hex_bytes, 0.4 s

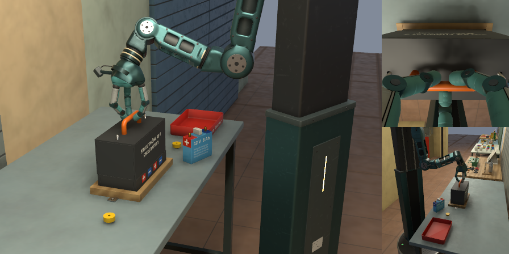R -174 472 1373, 0 100 0, 74 0 67, 16, tips 0 -16 151, 13 7 150, -16 9 152. Base. Camera 1450, 0 35 94, 100 0 0

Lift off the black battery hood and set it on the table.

8037FD72C800800800FFF8008467DA7AD7D17CE84C7D37C7800800800
